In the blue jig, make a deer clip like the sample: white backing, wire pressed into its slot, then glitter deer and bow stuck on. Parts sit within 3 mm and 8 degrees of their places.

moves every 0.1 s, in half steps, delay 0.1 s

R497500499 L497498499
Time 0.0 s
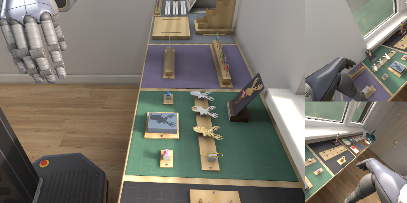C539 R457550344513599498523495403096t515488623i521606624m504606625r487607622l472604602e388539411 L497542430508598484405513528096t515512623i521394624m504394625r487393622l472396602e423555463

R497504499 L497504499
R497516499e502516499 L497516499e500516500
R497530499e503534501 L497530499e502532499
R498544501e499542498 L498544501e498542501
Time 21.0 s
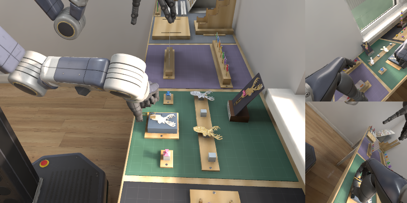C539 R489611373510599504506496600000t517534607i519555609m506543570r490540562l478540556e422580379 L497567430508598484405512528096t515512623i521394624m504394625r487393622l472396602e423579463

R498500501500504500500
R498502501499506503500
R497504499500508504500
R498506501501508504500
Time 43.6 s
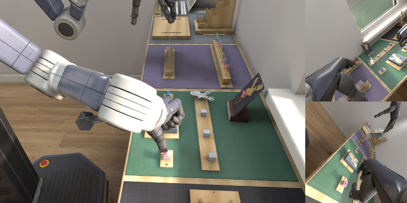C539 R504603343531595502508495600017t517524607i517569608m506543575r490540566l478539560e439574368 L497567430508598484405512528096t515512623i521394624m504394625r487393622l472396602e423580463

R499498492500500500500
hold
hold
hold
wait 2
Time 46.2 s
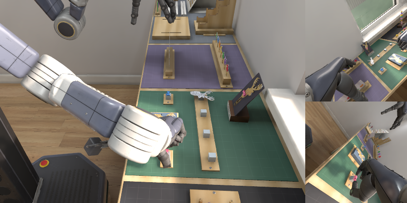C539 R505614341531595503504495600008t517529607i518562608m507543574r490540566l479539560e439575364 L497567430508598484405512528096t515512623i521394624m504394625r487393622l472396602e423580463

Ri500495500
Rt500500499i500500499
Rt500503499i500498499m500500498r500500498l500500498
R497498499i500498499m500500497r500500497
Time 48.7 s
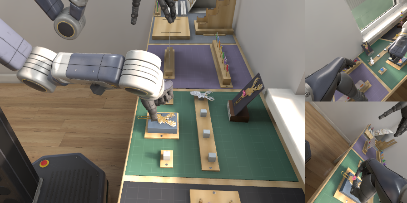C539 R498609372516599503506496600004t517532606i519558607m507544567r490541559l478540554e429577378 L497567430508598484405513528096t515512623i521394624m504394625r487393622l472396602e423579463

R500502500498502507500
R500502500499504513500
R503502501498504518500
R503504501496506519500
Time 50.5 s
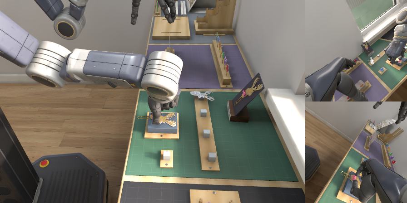C539 R499613372495600499512502599005t517532606i519559607m507544567r490541559l478540554e436573378 L497567430508598484405513528096t515512623i521394624m504394625r487393622l472396602e423579463

R497498499t499492501i499509500m500500502r500500502l500500501
R497490499t499491501m500499504r500498503l500500502
R499484498t499493501m500499505r500498503
R499482496500500496500t500500499i499502501m500500504r500499503l500500502
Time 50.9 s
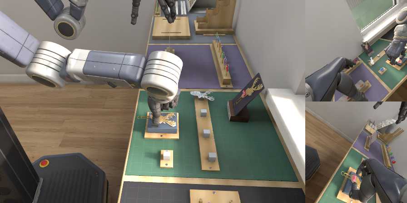C539 R499612372495600499512502599019t517522607i518568607m507543570r490540561l478540555e436573378 L497567430508598484405513528096t515512623i521394624m504394625r487393622l472396602e423579463

R497484493498498490500t500503499m500500503
R494490490495498482500r500500502l500500502
R492496486493498477500r500500502
R492498486493496471500
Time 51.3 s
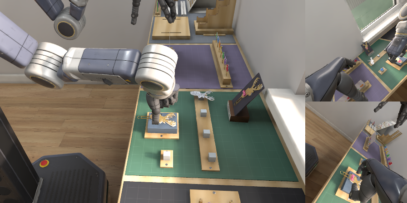C539 R499609370505600496511503599017t517524606i517569608m507543574r490540564l478540558e431576378 L497567430508598484405512528096t515512623i521394624m504394625r487393622l472396602e423579463

R492498486493496471500r500501501l501499502e460522501
R493498488494496474500e466518500
R496498489497496480500m500500501
R496504491498498488500
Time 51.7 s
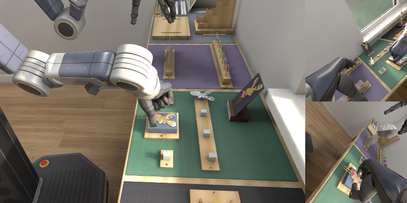C539 R499609367523597492509506599017t517524606i517569608m507543574r490540566l479539559e425580378 L497567430508598484405513528096t515512623i521394624m504394625r487393622l472396602e423580463

R498510494498500494500
R497514499
R497514499
R497510499
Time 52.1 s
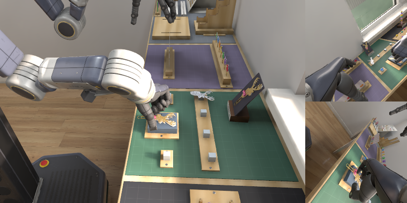C539 R499611366529595491509507599017t517524606i517569607m507543574r490540566l479539560e421582376 L497567430508598484405512528096t515512623i521394624m504394625r487393622l472396602e423580463

hold
R497508497
hold
R497508497i499502502
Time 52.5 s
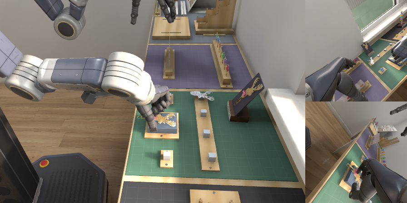C539 R499611366530595492509506599016t517524606i517568606m507543574r490540566l479539560e421582376 L497567430508598484405513528096t515512623i521394624m504394625r487393622l472396602e423580463

hold
R497506497
R497496497
R495482498i499502503
R490456497
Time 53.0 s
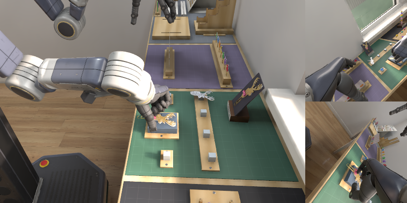C539 R498611366529595491509506599017t517524606i517570608m507543574r490540566l479539560e421581376 L497567430508598484405512528096t515512623i521394624m504394625r487393622l472396602e423580463

R480434493i500500499
R459426482501500497500i500499498e508492505
R443428475505500496500e496508478
R448446475505498496500e477528430
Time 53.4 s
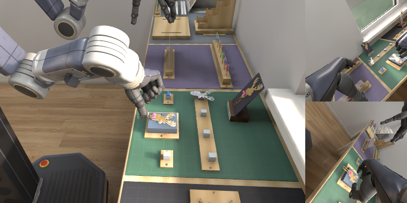C539 R492596363531595492509506599017t517524606i517570608m507543574r490540566l479539560e423580377 L497566430508598484405513528096t515512623i521394624m504394625r487393622l472396602e423579463

R458466480e467530408
R463474487504498499500e467522414
R465476488e471514425
R465476488504498499500e474508433
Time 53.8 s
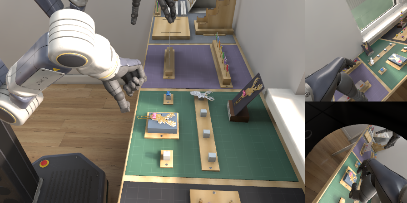C539 R483588359533594494508503600017t517524606i517570607m507543574r490540566l479539560e417586360 L497567430508598484405512528096t515512623i521394624m504394625r487393622l472396602e423579463

R463474488e476504437
R463472487504500499500e477500440
R469474486e482498449
R475480490e487496460
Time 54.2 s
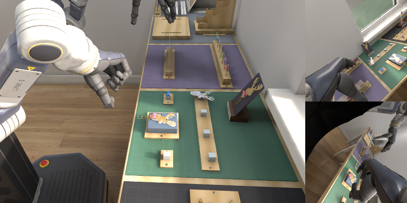C539 R475582356534594497507501600017t517524606i517570607m507543574r490540566l479539560e410587344 L497567430508598484405513528096t515512623i521394624m504394625r487393622l472396602e423579463

R483488494e490496474
R490494495e494498485
R493496498502498499500
hold
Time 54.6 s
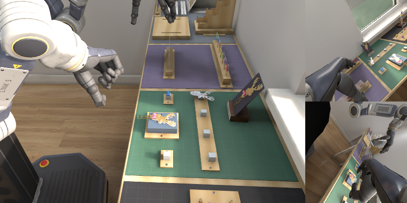C539 R473580355534594498507500600017t517524606i517570607m507543574r490540566l479539560e408587340 L497567430508598484405512528096t515512623i521394624m504394625r487393622l472396602e423579463

R498500501500500500500
hold
hold
hold
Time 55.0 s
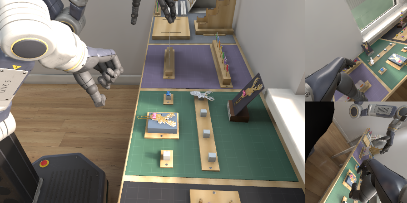C539 R473580355534594498507500600017t517524606i517570607m507543574r490540566l479539560e408587340 L497567430508598484405512528096t515512623i521394624m504394625r487393622l472396602e423579463

hold
R498498501
hold
hold
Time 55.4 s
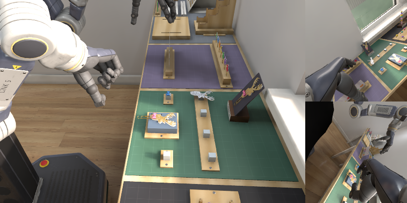C539 R473580355534594498507500600017t517524606i517570607m507543574r490540566l479539560e408587340 L497567430508598484405513528096t515512623i521394624m504394625r487393622l472396602e423579463

done
